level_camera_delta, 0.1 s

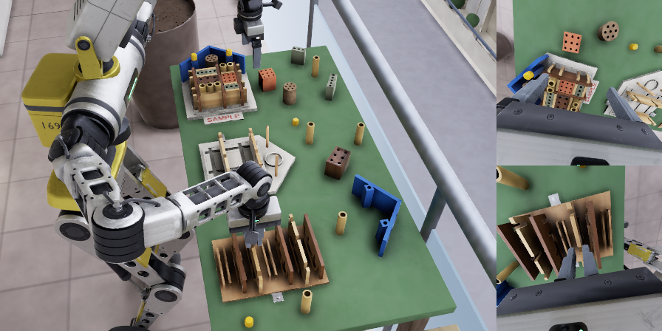R -4 1011 687, 0 100 0, -98 0 -19, 14. L -6 940 1300, 0 100 0, 27 -1 -96, 110. Base. Camera 1112, -1 74 67, 100 2 0

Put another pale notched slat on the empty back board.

R500503500500500500500 L500500500 B500500500
